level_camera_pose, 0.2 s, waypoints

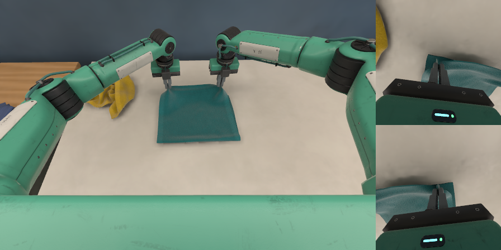R 144 586 592, 0 100 0, 100 0 10, 4. L -88 584 578, 0 100 1, 100 0 10, 4. Base. Head 0 57. Camera 665, 0 85 53, 100 0 0
R536646398500600500600500510004 L478646394500600501600500510004 B500500500 E500500

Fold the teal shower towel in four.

R537638392499600504600500509000 L478637388500600506600499509000
